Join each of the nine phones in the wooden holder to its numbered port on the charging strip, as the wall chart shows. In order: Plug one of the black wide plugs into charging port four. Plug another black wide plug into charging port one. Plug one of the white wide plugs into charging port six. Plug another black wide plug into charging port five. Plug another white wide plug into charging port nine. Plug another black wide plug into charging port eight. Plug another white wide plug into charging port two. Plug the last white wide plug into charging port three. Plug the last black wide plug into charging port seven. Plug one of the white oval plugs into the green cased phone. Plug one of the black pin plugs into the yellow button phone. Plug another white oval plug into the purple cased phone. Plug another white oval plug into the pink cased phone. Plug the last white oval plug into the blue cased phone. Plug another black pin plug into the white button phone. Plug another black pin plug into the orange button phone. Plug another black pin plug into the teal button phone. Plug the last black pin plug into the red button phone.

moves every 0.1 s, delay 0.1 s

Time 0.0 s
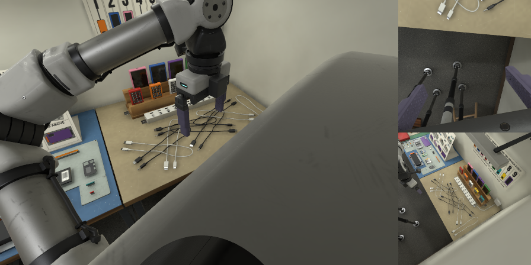C543 R507575339500600499567501574110e431547302 E452543

hold
R500498500
R500494500e500494500
R500488500e500488500
R500483500e500482500
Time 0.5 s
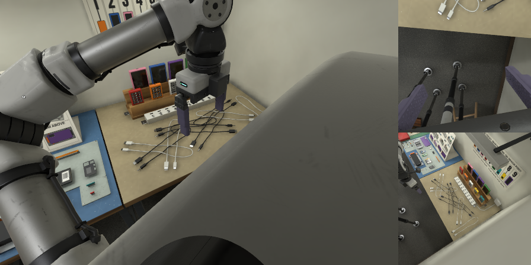C543 R507574338500600499567501574110e431548301 E452543

R500478500e500479500
R500473500e501475500
R500474500e501475500
R500476500e501476500
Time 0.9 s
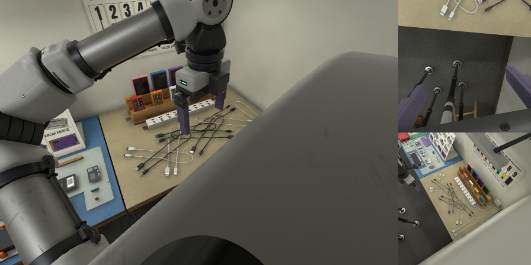C543 R507573339500600500567500574110e432548302 E452543

R500478500e500478500
R500478500e500478500
R500478500e500478500
R500478500e500479500
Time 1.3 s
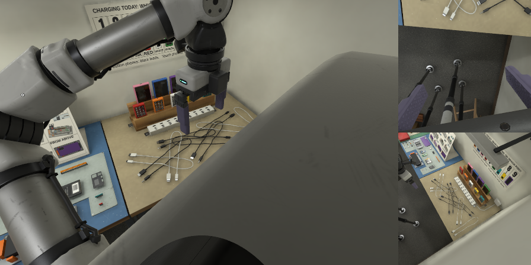C543 R507573339500600499567500574110e432546301 E452543

R500480500e500480500
R500481500e500480500
R500480500e500480500
R500480500e500480500
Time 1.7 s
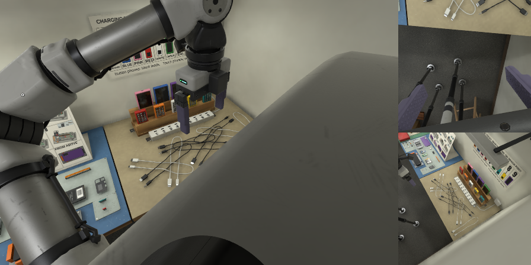C543 R507573339500600499567501574110e432546301 E452543

R500481500e500480500
R500480500e500480500
R500481500e500481500
R500481500e500481500
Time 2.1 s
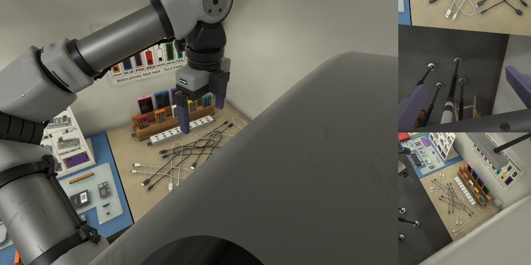C543 R507573339500600499567500574110e432546301 E452543

R500483500e499482500
R500487500e498484500
R500493500e499489500
Re499496500
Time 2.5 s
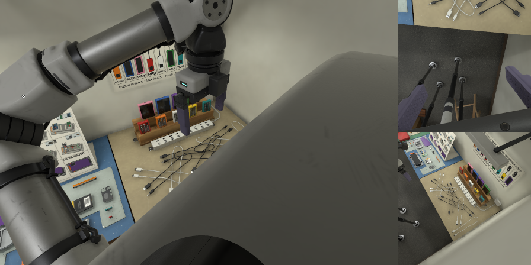C543 R507574339500600499567500574110e431548302 E452543

hold
hold
hold
B501498499
B503494495
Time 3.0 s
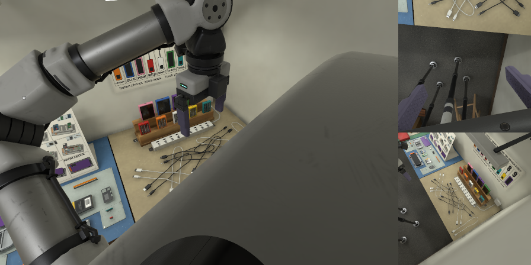C543 R507575339500600499567500574110e431547302 E452543

B506487488
B509480482
B511474477
B513468473
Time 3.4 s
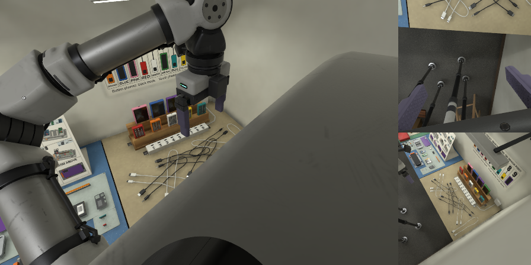C543 R507575339500600500567500574110e431547302 E452543

B515464469
B517461466
B517459463
B517458463
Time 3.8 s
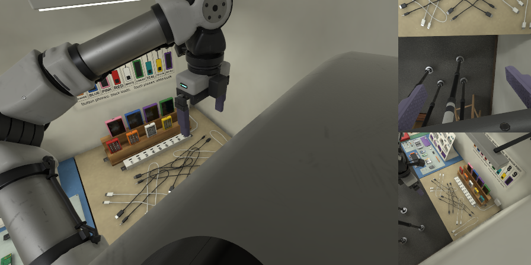C543 R507575339500600500567500574110e431547302 E452543

B517459464
B517461466
B516463468
B514467471
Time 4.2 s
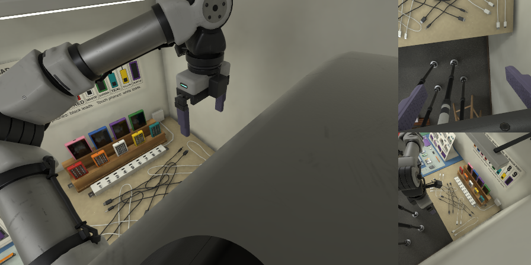C543 R507575339500600499567501574110e433547305 E452543

B511473475
B509479481
B506485487
B504492493
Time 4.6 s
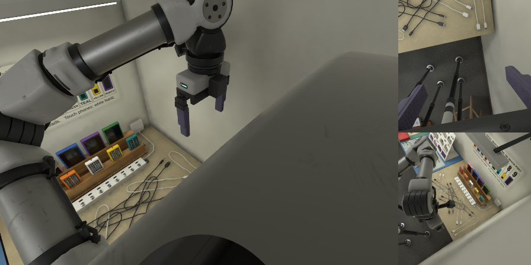C543 R507575339500600499567501574110e431547301 E452543

hold
hold
hold
hold
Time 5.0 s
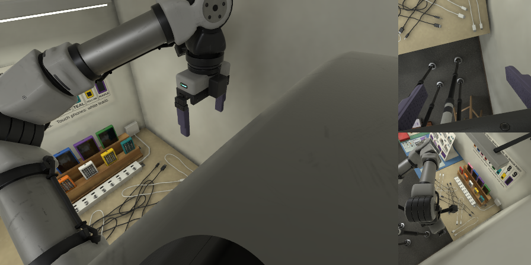C543 R507575339500600499567501574110e431547302 E452543

hold
E508500
E531500
E564501
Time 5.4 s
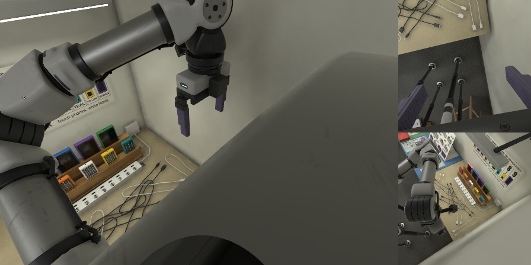C543 R507575339500600499568500574110e432547302 E452543

E597502
E619502
E626502
E615502
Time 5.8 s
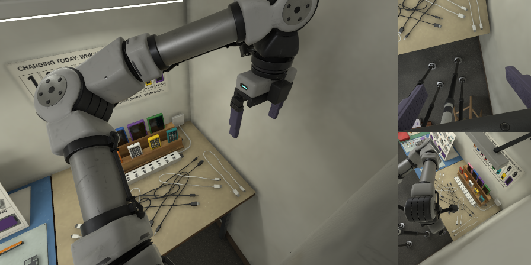C543 R550575329500600500591500541110e465547325 E476544

E588501
hold
hold
hold
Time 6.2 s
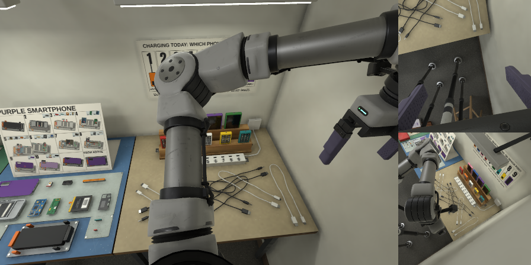C543 R581574307500600500600500506110e501547333 E496544

hold
hold
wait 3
R499501499499499500500
R499503498496496499500e494500500
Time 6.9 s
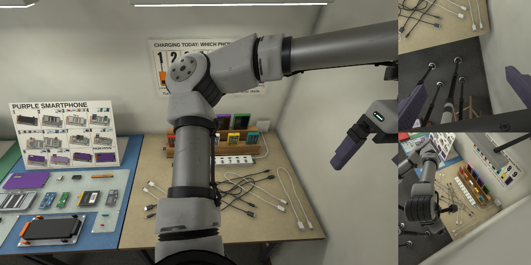C543 R582574306500600500600500504110e503547333 E497544

R498506495492491498500e487501500
R496507493488487498500e482501499
R495508491484483498500e476502499
R496507488481478497500e471502498
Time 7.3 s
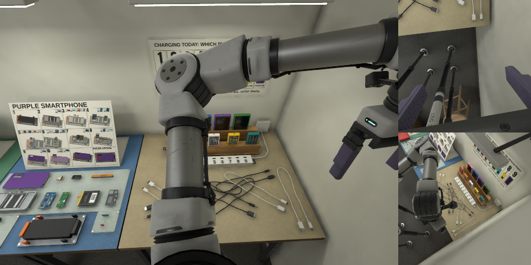C543 R581577303503599486598500519110e498547333 E497544

R496505487477473497500e466503496
R498501487472468498500e461504494
R500495490468463498500e457505491
R503489495464458499500e453505487
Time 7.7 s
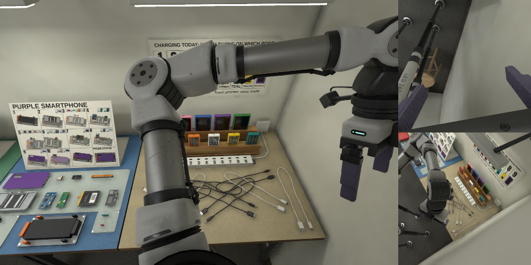C543 R580578297522585453577514562110e479549330 E497544

R505482503460454500500e451504482
R507476515456451501500e450506479
R507472529452449502500e449507475
R503471546448447502500e449507470
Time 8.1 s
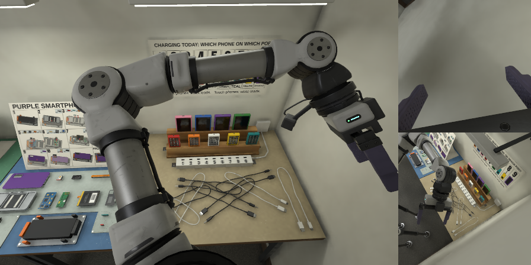C543 R582570301556556439531554578110e464550324 E497544

R496472563446446501500e450506465
R485477577444447499500e453506462
R471486587442448497500e456507459
R456498591442449494500e460506456
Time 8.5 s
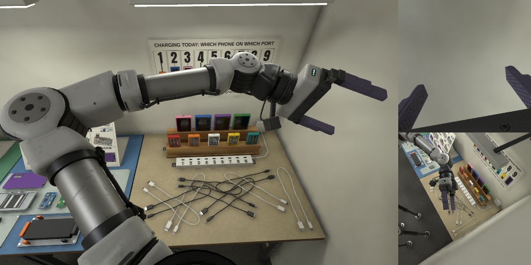C543 R577559334597513479488599505110e439553306 E497544

R441509590444451492500
R429520583446453489500
R420529573449455487500
R416537558453458486500
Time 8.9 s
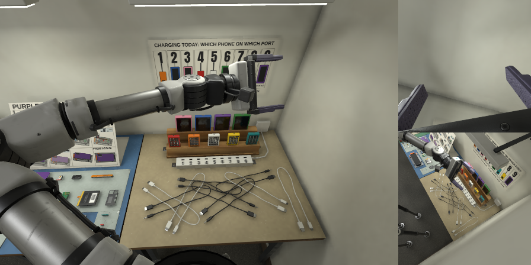C543 R553565365594506535518577439110e428554291 E497544

R416541543458461486500
R421543528464465486500
R429541517469470487500
R440536508474475489500
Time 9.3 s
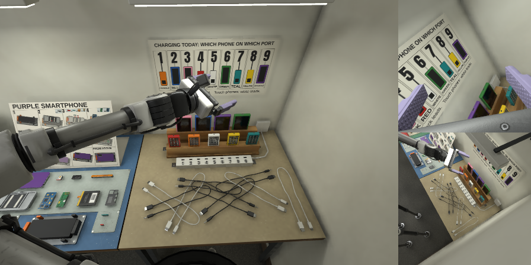C543 R518582381566521572567526431110e420556274 E497544

R453529502480479491500
R466522499486485494500
R479514498492491496500
R491506499496496499500
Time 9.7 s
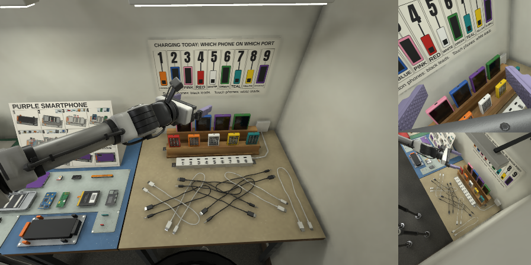C543 R500594382549535580586500448110e418557265 E497544

hold
R501500500500500500500
hold
hold
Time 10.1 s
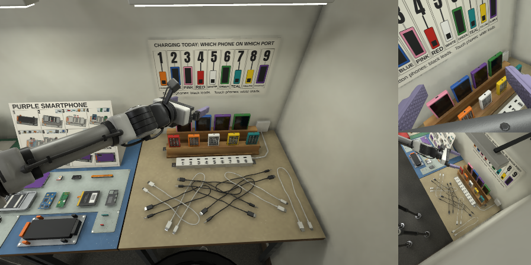C543 R498595382547536581587498450110e418557263 E497544

R500501501500500501500
R500506503499499504500
R500515506497499508500e503498512
R499525509495499512500e504499519
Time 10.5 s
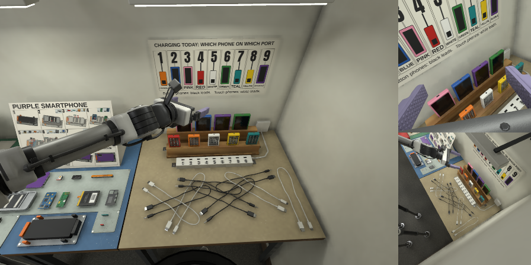C543 R498597383545538581587501451110e418557264 E497544

R498534510494499517500e506500525
R498541509492500523500e509499531
R498548507489501528500e512499537
R496552503486503532500e516499542
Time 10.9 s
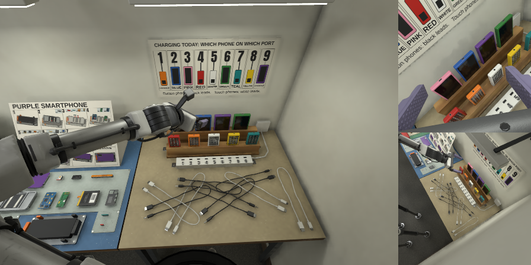C543 R498612386532557576584520450110e420557274 E497544

R495553497484506535500e520498544
R493551490482509537500e523499544
R491545484479511539500e527499545
R490538479477513539500e531497544
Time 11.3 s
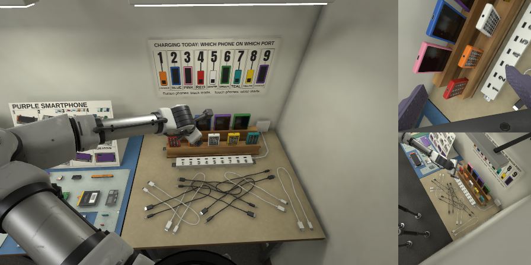C543 R495634384502582556560544434110e428557292 E497544

R489528477476515538500e534497542
R489518475475516537500e534498538
R490509475475515534500e534499534
R492501478476513531500e534499530
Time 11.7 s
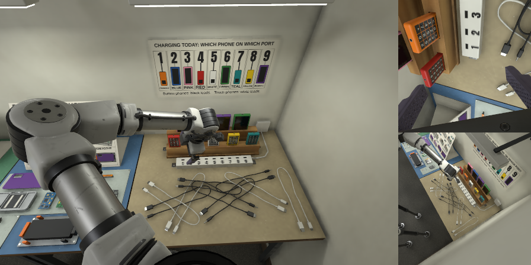C543 R490645374463588530518538409110e441556309 E497544

R494495481478512527500e531499525
R496492484480510522500e527499520
R497491487484507518500e521499515
R499492491489505513500e516500511
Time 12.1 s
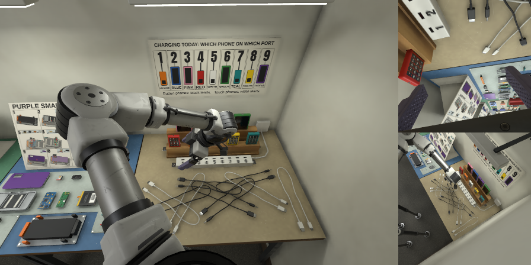C543 R488642366434575511491507401110e456555322 E497544

R500495495493503507500
R500498498497501503500
hold
hold
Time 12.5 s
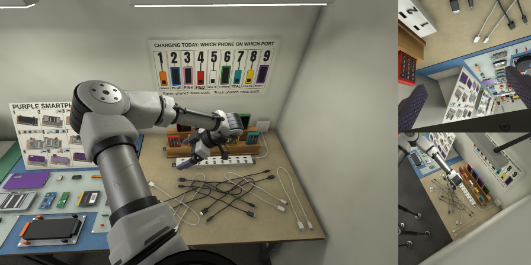C543 R488641365430571509488500401110e458556323 E497544

R500506500500500500492
R500515500500500500469
R500528500
R500538500500500500460
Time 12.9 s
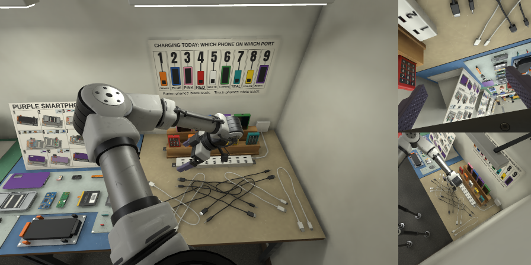C543 R487647365430570508488500401110e459560325 E497544

R500547500500500500460e505528509
R499550500500500500460e507530509
R500544501501500499469e506528507
R500534500e505523505
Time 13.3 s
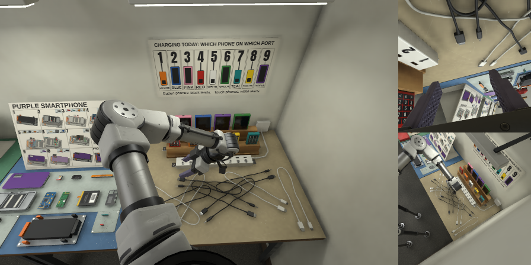C543 R487664364429570508488500401060e461569328 E497544

R500522500
R500513500
R501506500
hold
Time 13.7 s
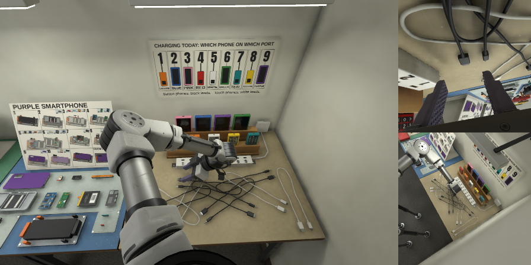C543 R487673364430571509488500401050e463577329 E497544

R500500500
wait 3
R499501500500500500477
R499503500
R498505499
R498506499
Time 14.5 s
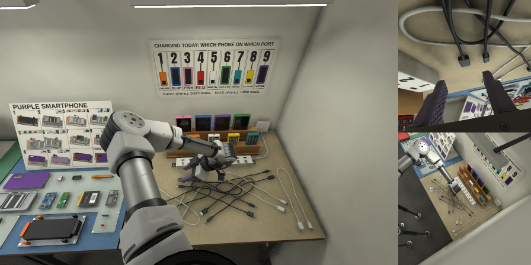C543 R487674365430571509488501401050e462578329 E497544

R497506499
R498505499
R498505499499500501500
R498505499
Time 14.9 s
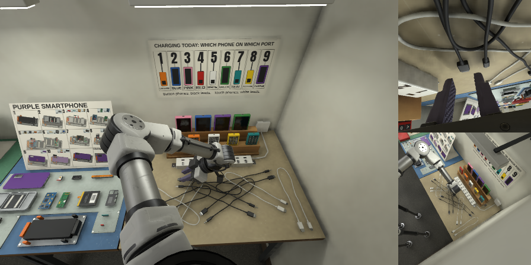C543 R486677364430571509488500401027e462580329 E497544

R498506499
R499506500
R500506500
R500505500
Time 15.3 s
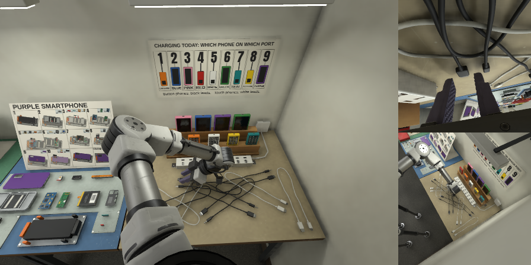C543 R485679364430570508488500401027e463581329 E497544

R500505500
R500506500
R500505500
R500503500
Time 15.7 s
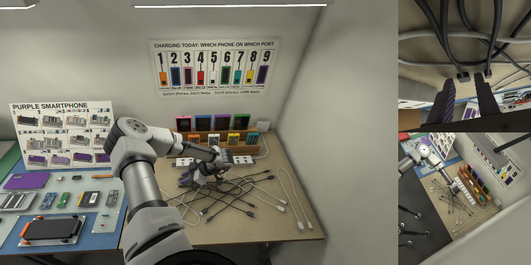C543 R486682364429570508488500401028e463583330 E497544

hold
hold
hold
R500501500500500499473
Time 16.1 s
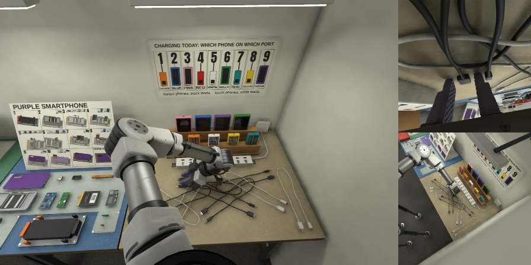C543 R486682364429570508488499401028e463583330 E497544

hold
hold
hold
R500500501501500500500
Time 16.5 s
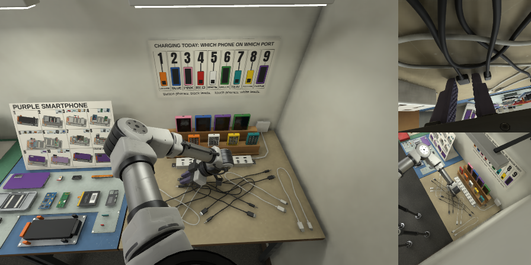C543 R486682364430571508488499401016e463583330 E497544

hold
hold
hold
hold
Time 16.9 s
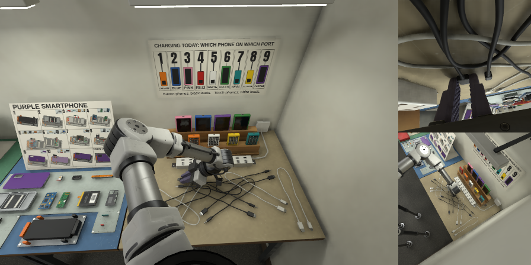C543 R486681364430571508488500401015e463583330 E497544

R499501500
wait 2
R499497500
R499492500
R501484500500498499500e498488499
R503478500499496497500e494484497
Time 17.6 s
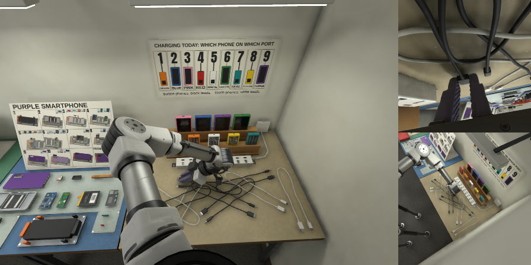C543 R485678364430571508489500401015e462580329 E497544

R505474501499491492500e488484493
R508474502500485487500e483487490
R512477503501479482500e478492486
R515479505503474478500
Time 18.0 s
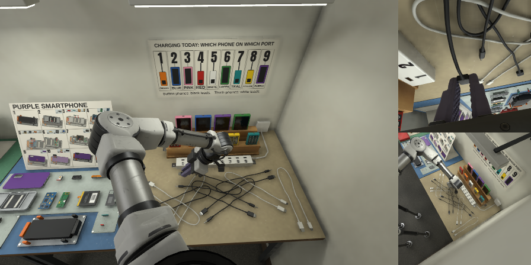C543 R489667364443582495510501400015e455575325 E497544

R517483506505472476500
R517486507508471476500
R518491508511471476500e472510478
R518493511513471477500
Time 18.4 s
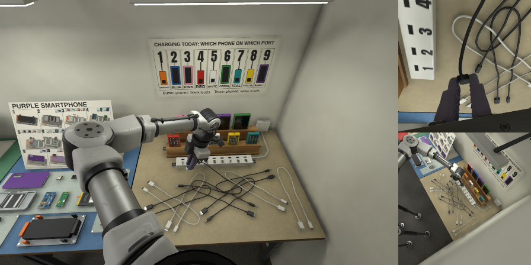C543 R495661367474596488545501411015e447576319 E497544

R517495512515471479500
R516496513518471481500
R516497514520471484500e479515475
R515498515521471486500e483517478
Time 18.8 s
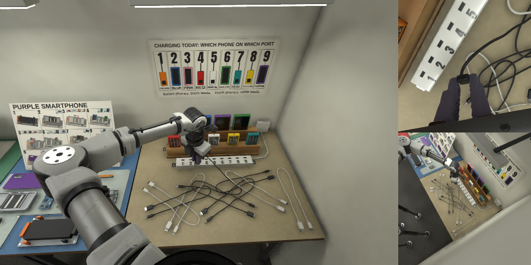C543 R504659373507599511582501443015e434585306 E497544

R515500516523471488500e489521483
R515502517524471490500e494525488
R514504517523473493500e502530496
R512507516521475496500
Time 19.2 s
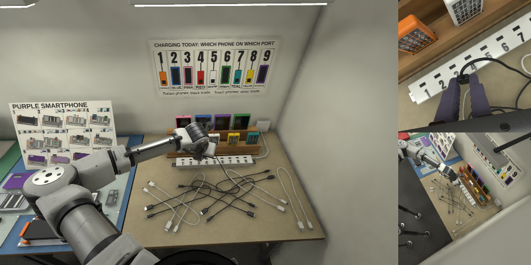C543 R510659380508588547598501481015e432595302 E497544

R508509515518480498500
R506512513513486499500
R502514510507492500500
R501514507
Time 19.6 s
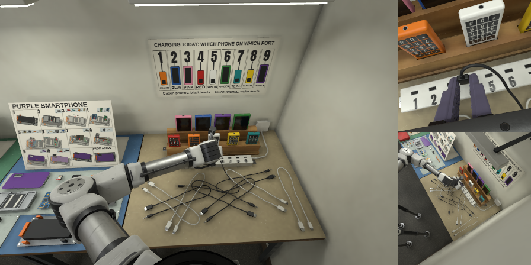C543 R513664386498577563600500504015e437606303 E497544

R500510504501499500500
R500506501
hold
hold
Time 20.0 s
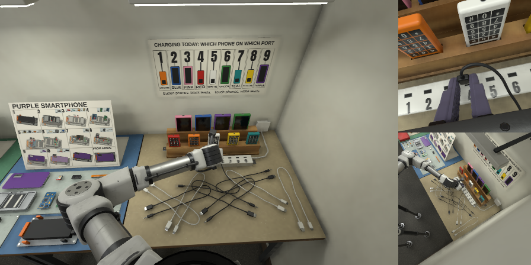C543 R513667387497577564600500504015e437609303 E497544

hold
R500500500
hold
hold
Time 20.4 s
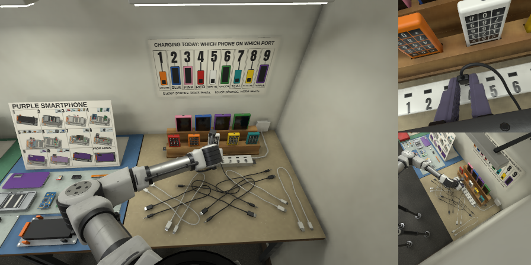C543 R513667387497577564600500504015e437609303 E497544

hold
R500501500501500500500
R500503500504500500500e500502498
R501505500506500500500
R502505500506500500500
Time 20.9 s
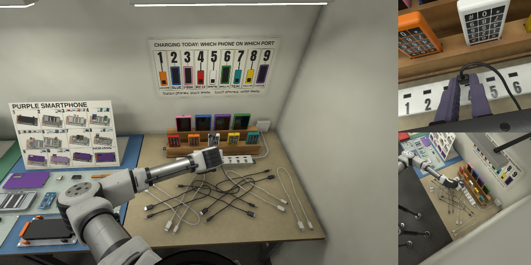C543 R513668387497573568600500504015e437610302 E497544

R502505500504500499500
R501505500
R500505500501500500500
R500504500
